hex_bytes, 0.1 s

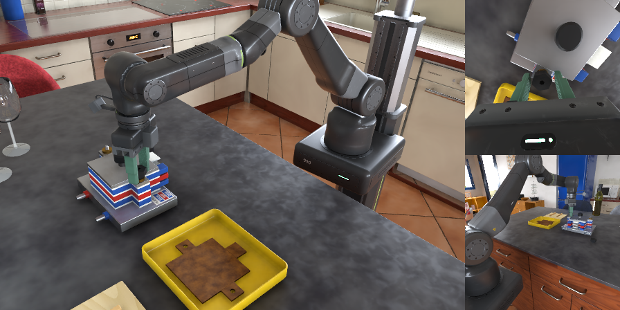R -187 513 735, 0 100 0, 27 0 96, 42. Base. Camera 628, 2 53 85, 100 -4 0

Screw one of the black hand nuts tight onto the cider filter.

8008008008018007D4FA4800800800
